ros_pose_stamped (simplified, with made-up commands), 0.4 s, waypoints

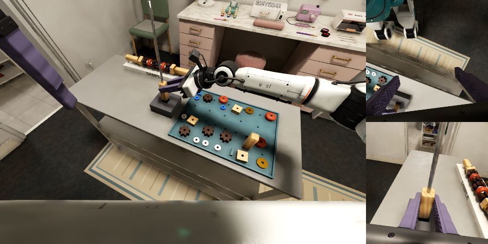R 580 78 877, 35 79 -51, 91 -41 0, 27. L 300 270 1084, 0 0 -100, -11 99 0, 128. Camera 142 0 1258, 57 0 -82, 0 -100 0
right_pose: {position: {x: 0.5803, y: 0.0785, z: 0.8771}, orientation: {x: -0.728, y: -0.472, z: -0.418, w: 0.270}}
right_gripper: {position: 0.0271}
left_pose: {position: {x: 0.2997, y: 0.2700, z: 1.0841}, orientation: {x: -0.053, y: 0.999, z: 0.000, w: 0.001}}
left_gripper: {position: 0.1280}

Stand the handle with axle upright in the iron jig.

right_pose: {position: {x: 0.5819, y: 0.0770, z: 0.8685}, orientation: {x: -0.727, y: -0.465, z: -0.426, w: 0.270}}
right_gripper: {position: 0.0005}
